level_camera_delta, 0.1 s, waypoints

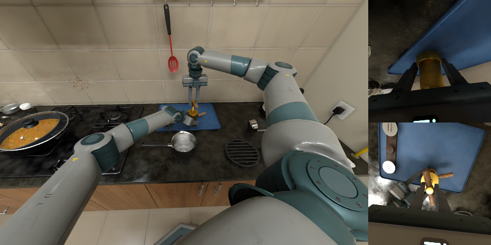R 56 425 625, 0 100 0, 99 1 12, 26. L 56 570 623, 46 68 57, -78 0 63, 72. Head -33 43. Camera 602, 0 69 73, 100 0 0

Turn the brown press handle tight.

R501500499501492500530 L500500501500498500528 E504500
